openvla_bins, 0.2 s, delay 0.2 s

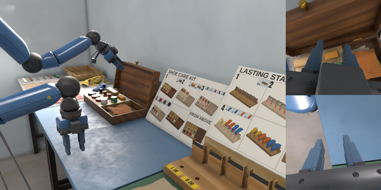R -238 188 869, 1 95 31, 84 -18 52, 39. L -124 -167 1406, 60 58 56, 16 60 -79, 41. Base. Camera 548, 0 -95 -31

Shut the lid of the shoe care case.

128 128 128 128 128 128 107 136 116 140 117 116 108 120 128 128 128
